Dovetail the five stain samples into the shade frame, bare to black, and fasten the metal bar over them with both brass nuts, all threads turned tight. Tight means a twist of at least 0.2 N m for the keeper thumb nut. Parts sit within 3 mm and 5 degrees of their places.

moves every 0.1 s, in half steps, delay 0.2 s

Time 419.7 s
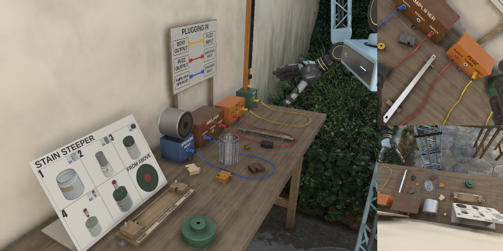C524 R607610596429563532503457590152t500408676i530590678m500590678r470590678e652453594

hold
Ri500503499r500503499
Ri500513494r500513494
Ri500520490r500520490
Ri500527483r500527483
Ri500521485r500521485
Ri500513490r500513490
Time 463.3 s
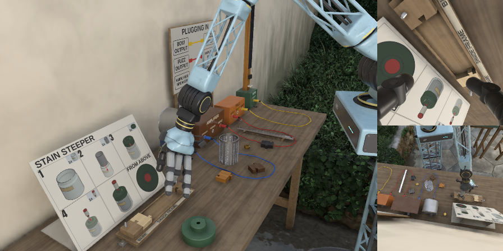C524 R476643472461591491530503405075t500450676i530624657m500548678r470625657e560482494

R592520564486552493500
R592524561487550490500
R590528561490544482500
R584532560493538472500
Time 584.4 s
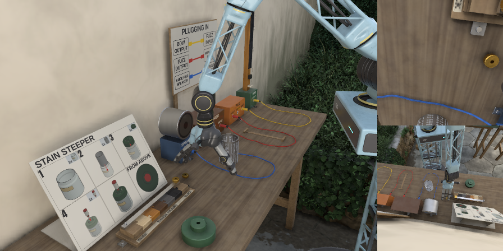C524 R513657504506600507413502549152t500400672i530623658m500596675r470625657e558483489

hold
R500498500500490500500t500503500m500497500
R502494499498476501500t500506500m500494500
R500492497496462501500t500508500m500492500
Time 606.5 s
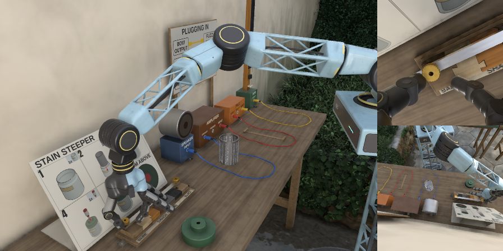C524 R449659434500600500589500545035t500468677i530625657m500526678r470623659e530546505

R500500537t500509498
R503500526t500510498e502502522
R484498506t500509498
R463500490
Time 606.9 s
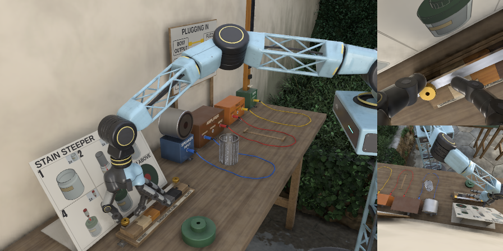C524 R447660442500600500590500545034t500468676i530625657m500526678r470623659e531546508

R454502476t500501500
R463502468t500497501
R485500476t500496501
R508498485
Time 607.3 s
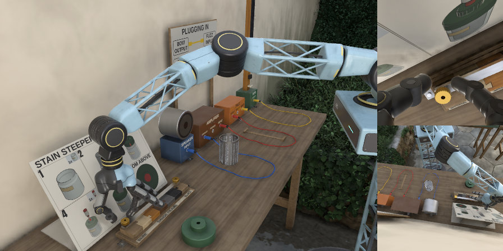C524 R440660439501600500590499545027t500475675i530625657m500526678r470623659e529551503

R521500485
R522500476
R516500469
R510500465
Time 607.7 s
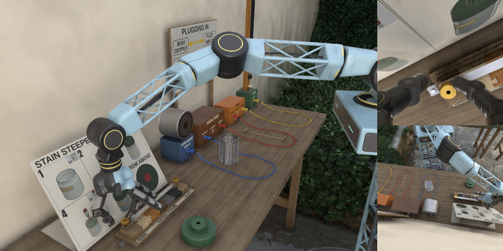C524 R441660437501600501590499544033t500472676i530625657m500529679r470623659e529551500

R503500469m500492498
R499500477m500490497
R509498495m500489497e501498507
R523498512m500490497e503486529
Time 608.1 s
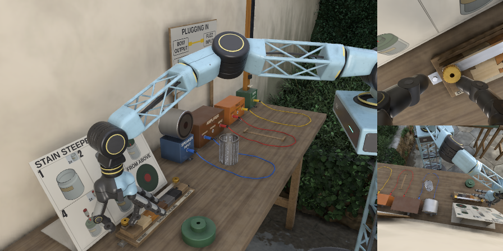C524 R443660430501600501589499545037t500472676i530625657m500532679r470623659e529551497

R516498526m500493498e503488531
R506498529m500499500e503494529
R498500523m500503501
R494500518m500504502
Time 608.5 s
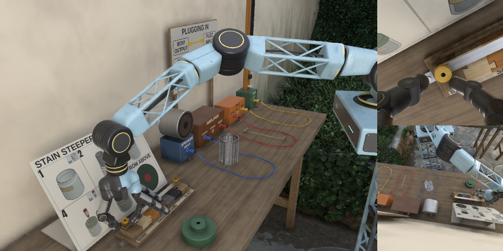C524 R446659433500600501590500544026t500472676i530625657m500522676r470623658e529549500

R495500509
hold
Rm500501500
hold
